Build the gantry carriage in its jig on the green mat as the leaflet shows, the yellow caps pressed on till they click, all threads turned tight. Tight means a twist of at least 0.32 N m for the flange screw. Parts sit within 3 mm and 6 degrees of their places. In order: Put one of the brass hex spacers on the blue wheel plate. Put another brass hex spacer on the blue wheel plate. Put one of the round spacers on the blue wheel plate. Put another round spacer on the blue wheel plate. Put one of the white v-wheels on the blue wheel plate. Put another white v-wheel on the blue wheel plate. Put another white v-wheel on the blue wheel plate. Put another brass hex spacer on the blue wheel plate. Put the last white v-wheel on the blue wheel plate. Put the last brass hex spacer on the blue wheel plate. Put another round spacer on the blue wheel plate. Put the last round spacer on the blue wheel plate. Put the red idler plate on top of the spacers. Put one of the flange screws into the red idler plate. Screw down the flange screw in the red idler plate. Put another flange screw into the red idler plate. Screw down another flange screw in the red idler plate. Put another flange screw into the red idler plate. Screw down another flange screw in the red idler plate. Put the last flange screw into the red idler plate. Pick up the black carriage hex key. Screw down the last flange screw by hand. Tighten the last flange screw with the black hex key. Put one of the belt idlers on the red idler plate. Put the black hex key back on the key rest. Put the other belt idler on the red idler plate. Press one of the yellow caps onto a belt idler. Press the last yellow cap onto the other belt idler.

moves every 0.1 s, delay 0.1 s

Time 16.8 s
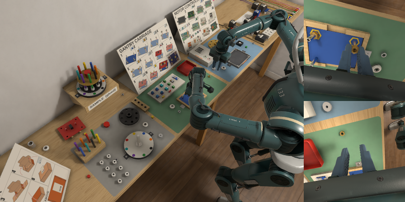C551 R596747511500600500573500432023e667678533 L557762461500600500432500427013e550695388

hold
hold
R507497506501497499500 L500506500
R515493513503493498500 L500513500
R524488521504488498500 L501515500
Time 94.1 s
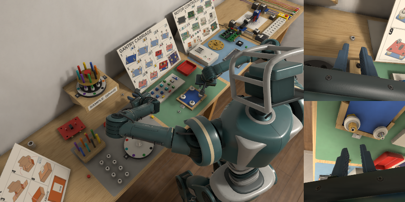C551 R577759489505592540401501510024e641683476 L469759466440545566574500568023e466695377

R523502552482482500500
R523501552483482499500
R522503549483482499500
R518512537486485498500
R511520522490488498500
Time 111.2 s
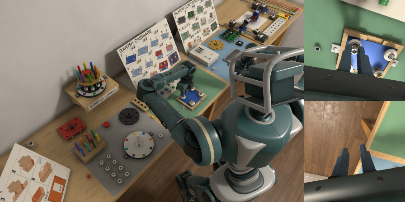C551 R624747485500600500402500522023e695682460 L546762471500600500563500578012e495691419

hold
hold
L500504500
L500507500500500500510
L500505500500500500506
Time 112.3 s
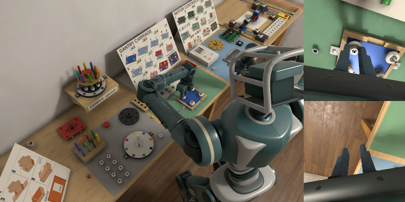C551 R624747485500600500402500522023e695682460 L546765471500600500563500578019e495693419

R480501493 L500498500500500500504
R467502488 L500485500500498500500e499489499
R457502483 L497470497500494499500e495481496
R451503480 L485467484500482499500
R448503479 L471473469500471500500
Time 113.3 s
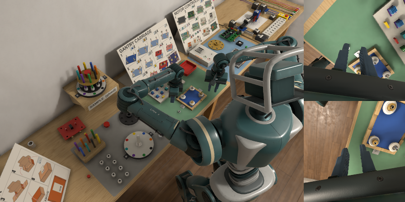C551 R578750466500600500402500522023e648678476 L523749447500600501496499600023e471682390

R447503479 L458494455499466500500
R447503479 L458494455500466500500
R448505479 L458495455500466500500
R451513481 L458495454499465500500
R457523483 L458495454499465500500
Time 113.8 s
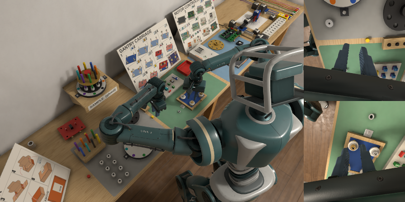C551 R549752454500600500402500522023e618682471 L501745422500600501436499577023e463686353

R472531489500500500500 L458494455500466500500
R487533496 L458494455500466500500
R496522500 L458494455499466500500
L458494455499466501500e522517452
L458494455499466501500e523519458
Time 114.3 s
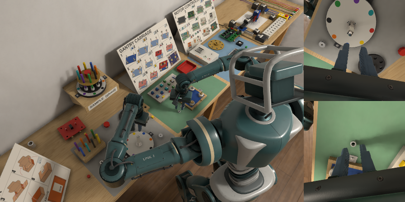C551 R538766450501600500402501522023e608690467 L478742397500600500402500521023e472695320

L458494455500466500500e524518464
L458495455500466500500
L458495454499466500500e521500473
L458495455499466500500e517490479
L458495455499467501500e515484482
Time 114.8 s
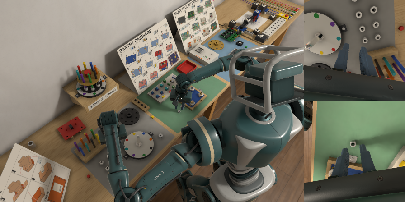C551 R538766450500600500402500522023e609690467 L455739372501600500410501457023e484699303

L460494457499468501500e512487486
L463494461500470501500e507496493
L472496471500478501500
L482498481500486500500
L487499487499490500500
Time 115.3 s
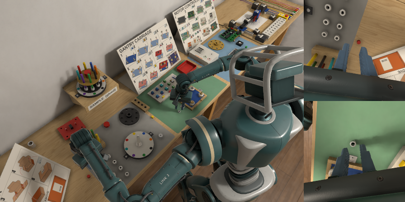C551 R538765450500600500402500522023e609689467 L438736353500600500441500419023e488696299

L489499489499491501500
L494499494500495501500
hold
hold
hold
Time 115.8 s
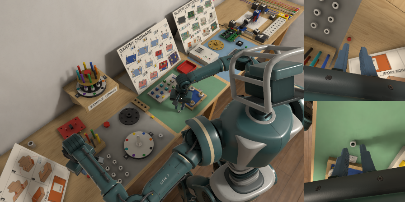C551 R538766450500600500402500522023e609690467 L433736348500600500452500412023e488695299

hold
hold
L500500500
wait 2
R501510498
R501520497
R501521498
R500516500
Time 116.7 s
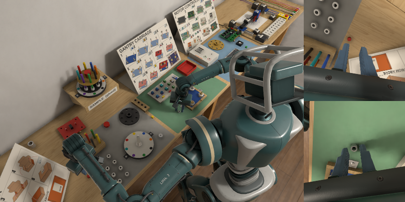C551 R539772449500600500402500522023e608693467 L433736348500600500452500412023e488695299

R500509500
hold
R500503500500500500477
hold
hold
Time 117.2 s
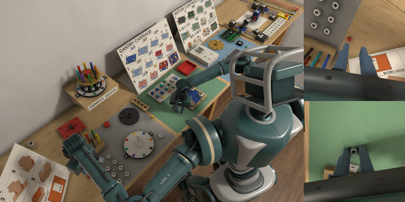C551 R539774449500600500402500522014e608694466 L434736348500600500452500412023e488695299

hold
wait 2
R501497500
R501486500
R501472501
R503465502
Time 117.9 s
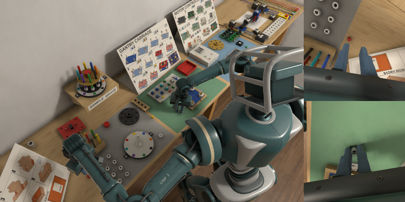C551 R539769449500600500402500522013e609691467 L433736348500600500452500412023e488695299

R507461505500501500500
R514461511500502500500
R517465514
R514474512499501499500 L500500500
R509485507
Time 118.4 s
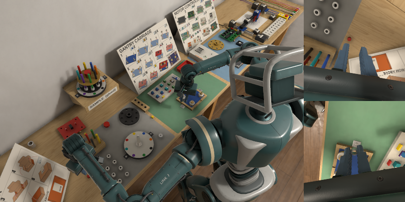C551 R545749454500600500403500524013e618680471 L434736348500600500452500412023e488695299

R504494503500501500500
hold
hold
hold
B501502496
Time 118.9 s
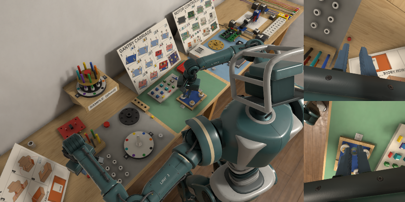C551 R546747456500600500403500525013e619679471 L433736348500600500452500412023e488695299

B504507484
B508513467
R499501501 B511518452
B513522442
B515524437
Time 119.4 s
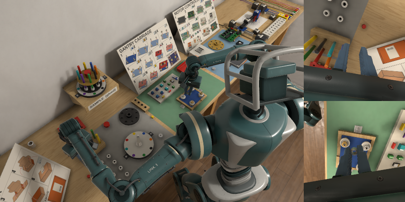C551 R551747464500600500408500538013e625679469 L424736373500600500440500420023e471695317

B515524437
B514522442
B511518451
B508513465
B504507482
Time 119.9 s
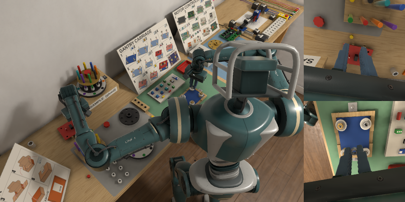C551 R558747474500600500417500556013e632679464 L416736411500600500425500434023e451695347

hold
hold
hold
hold
hold
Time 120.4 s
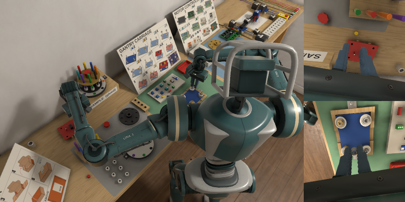C551 R559747475500600500418500557013e632679464 L416736412500600500425500434023e451695348

hold
R500502502 L499501500
R500511513 L491506503
R500520524 L482512506
R500524527 L473519509
R500521524 L466523511
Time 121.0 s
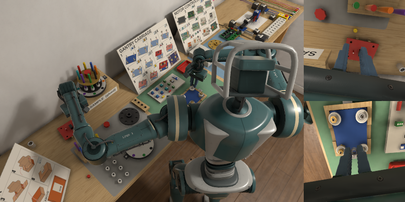C551 R559753482500600500418500557013e630684464 L410739414500600500425500434023e448694352

R500512514 L462525512
L463525512
L473524508
L484521505
R500500500 L492512502
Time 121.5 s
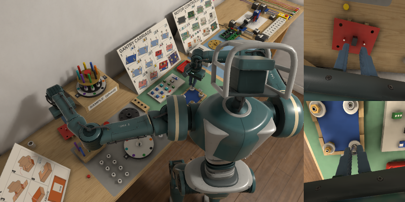C551 R559757487500600500418500557013e629686465 L393753419500600500425500434023e444693366

hold
L500500500
hold
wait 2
L501500500
hold
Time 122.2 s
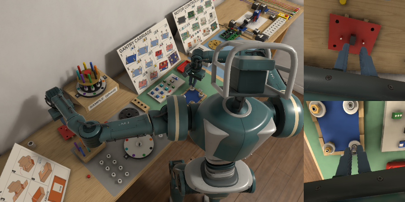C551 R559757487500600500418500557013e629686465 L391755420500600500425500434023e444693366

hold
hold
R503506503 L502510501499499499500
R505512506 L504519502
R504511505 L503521502500499500500
R502507502 L501519500
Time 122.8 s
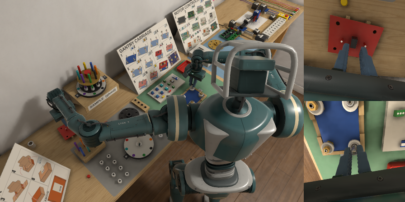C551 R560760488500600500418500557013e630688465 L392759420500600499426500433023e443693367

R501505500 L500517499e501504501
R500506500 L500515500500500500477
R500506500 L500509501
R500504500
R500502500
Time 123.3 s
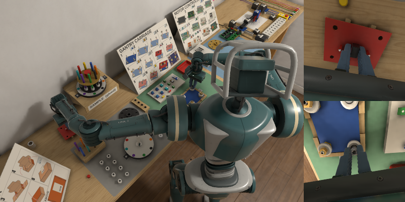C551 R560763488500600500418500557013e630690465 L393768420500600500426500433014e443694368

hold
hold
L500498500
L500488500
L500475499
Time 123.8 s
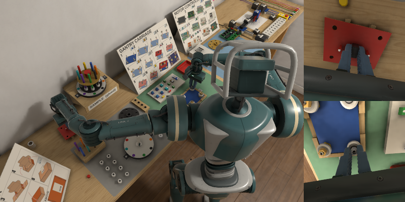C551 R560764488500600500418500557013e629690465 L393766420500600500426500433013e443694368

R500500500 L499462497
L496454495
L495448494
L496444493
L498442493
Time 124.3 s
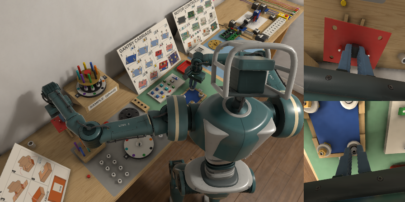C551 R560764488500600500418500557013e629690465 L391739417500600500426500433013e444693365

L503443495500499500500
L518451498500498500500
L534462502500498500500e502497489
L546481505500498500500
L554498508500498499500
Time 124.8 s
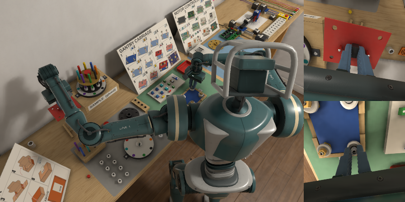C551 R560764488500600500418500557013e629690465 L401716417499600500427500431013e444691364

Re500500501 L557508510500497499500e512472470
L558512511500497499500e514457471
L565515514500497499500e512463480
L563515515e505486493
L557516517501498498500
